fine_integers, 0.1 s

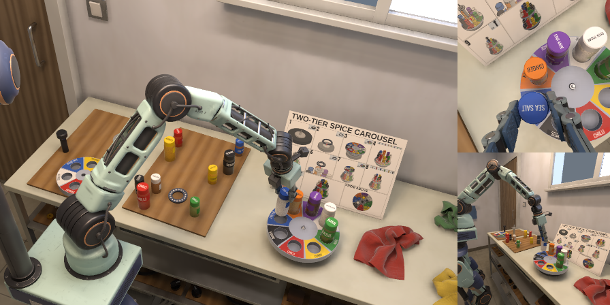R 481 -418 193, 33 -11 -94, -35 -94 -1, 40. Base. Camera -556 -506 1302, 70 19 -68, 32 -94 6
48090,-41779,19268,29933,-5399,5347,3963,0,0,0

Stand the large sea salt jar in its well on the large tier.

47926,-41927,17237,29824,-5402,5350,3260,-16,-21,-3
